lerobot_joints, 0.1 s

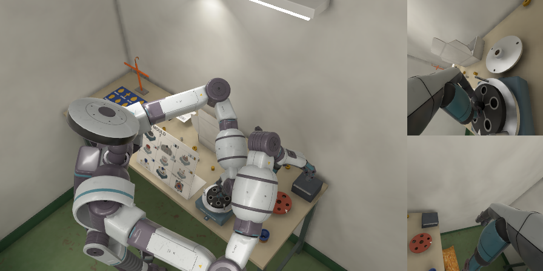R joints 98 35 -49 106 56 -108 52, 723 -124 1328, 0 0 -100, 100 0 0, 119, tips 21 -14 152, 30 130 154, 6 130 155. L joints 113 23 -122 111 100 -101 162, 476 109 918, -43 4 -90, -8 -100 0, 5, tips 23 -40 153, 24 -75 155, 9 -56 79. Torso joints 516. Base. Camera 388 -939 2440, 2 69 -72, 100 -7 -4
{"right_j1.pos": 98.4, "right_j2.pos": 35.1, "right_j3.pos": -48.7, "right_j4.pos": 106.3, "right_j5.pos": 56.4, "right_j6.pos": -107.5, "right_j7.pos": 52.2, "right_grip.pos": 100, "right_thumb_x.pos": 21.3, "right_thumb_y.pos": -13.6, "right_thumb_z.pos": 151.9, "right_index_x.pos": 30.0, "right_index_y.pos": 129.6, "right_index_z.pos": 153.6, "right_middle_x.pos": 5.7, "right_middle_y.pos": 130.3, "right_middle_z.pos": 154.5, "left_j1.pos": 113.2, "left_j2.pos": 22.6, "left_j3.pos": -122.3, "left_j4.pos": 110.8, "left_j5.pos": 100.0, "left_j6.pos": -101.1, "left_j7.pos": 162.1, "left_grip.pos": 4, "left_thumb_x.pos": 22.7, "left_thumb_y.pos": -40.3, "left_thumb_z.pos": 153.0, "left_index_x.pos": 24.2, "left_index_y.pos": -75.1, "left_index_z.pos": 155.1, "left_middle_x.pos": 8.8, "left_middle_y.pos": -56.2, "left_middle_z.pos": 78.6, "t1.pos": 516.5, "forward.pos": 0.0, "left.pos": 0.0, "turn_left.pos": 0.0}

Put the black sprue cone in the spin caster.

{"right_j1.pos": 98.4, "right_j2.pos": 35.1, "right_j3.pos": -48.7, "right_j4.pos": 106.3, "right_j5.pos": 56.4, "right_j6.pos": -107.5, "right_j7.pos": 52.2, "right_grip.pos": 100, "right_thumb_x.pos": 21.2, "right_thumb_y.pos": -13.5, "right_thumb_z.pos": 151.9, "right_index_x.pos": 30.0, "right_index_y.pos": 129.5, "right_index_z.pos": 153.6, "right_middle_x.pos": 5.7, "right_middle_y.pos": 130.2, "right_middle_z.pos": 154.5, "left_j1.pos": 113.2, "left_j2.pos": 22.1, "left_j3.pos": -122.2, "left_j4.pos": 110.6, "left_j5.pos": 99.9, "left_j6.pos": -101.2, "left_j7.pos": 162.6, "left_grip.pos": 0, "left_thumb_x.pos": 24.7, "left_thumb_y.pos": -52.1, "left_thumb_z.pos": 149.9, "left_index_x.pos": 25.7, "left_index_y.pos": -64.7, "left_index_z.pos": 152.0, "left_middle_x.pos": 8.8, "left_middle_y.pos": -56.2, "left_middle_z.pos": 78.5, "t1.pos": 516.4, "forward.pos": -0.2, "left.pos": 0.0, "turn_left.pos": 0.0}
